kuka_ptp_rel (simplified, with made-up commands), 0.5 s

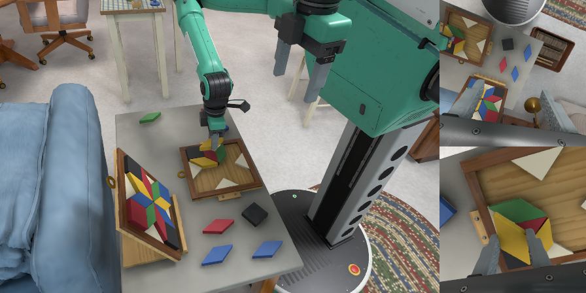R joints 82 53 -117 131 -118 70 -80, 391 -223 70, 1 -1 -100, 26 97 -1, 37. L joints 117 33 -81 123 -59 95 -86, 391 78 464, 0 -1 -100, 0 100 -1, 79. Torso joints 656. Camera 712 411 724, -35 -63 -69, -90 44 5

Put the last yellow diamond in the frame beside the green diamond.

R: PTP_REL {A1 -5.17, A2 -8.42, A3 -0.23, A4 3.17, A5 -6.67, A6 3.40, A7 9.60}
R: GRIP(32.3)
L: PTP_REL {A1 0.03, A2 -0.05, A3 0.01, A4 0.02, A5 0.02, A6 -0.01, A7 0.06}
